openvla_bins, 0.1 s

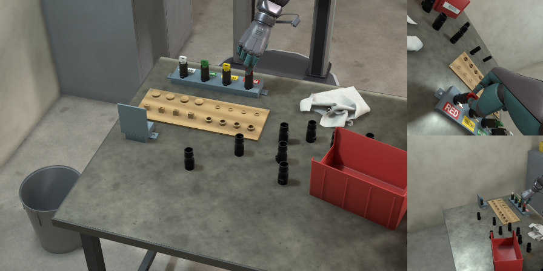R 139 -202 1916, -24 69 68, -34 60 -72, 0, tips 16 39 122, 15 66 123, 6 37 81, -8 29 64, -18 32 57. Base. Camera 1192, -3 -75 -66

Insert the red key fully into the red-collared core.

128 128 128 128 128 128 31 128 128 128 128 128 128 128 128 128 128 128 128 128 128 130 128 128 128
